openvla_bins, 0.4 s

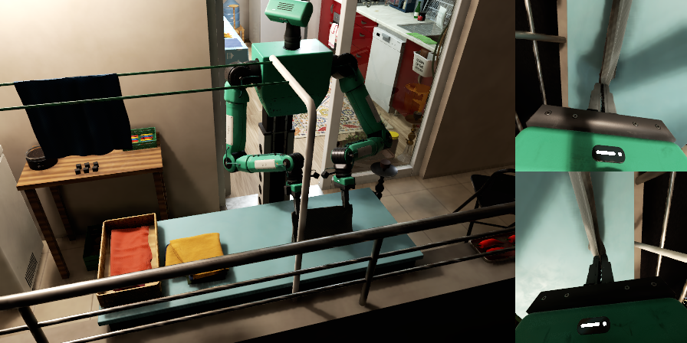R 167 166 1616, 10 98 14, 22 12 -97, 3. L 376 140 1659, 11 98 15, -21 -13 97, 4. Base. Camera 2013, 1 -82 -58

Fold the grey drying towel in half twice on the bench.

123 117 148 120 129 127 13 123 117 148 121 130 125 14 128 128 128
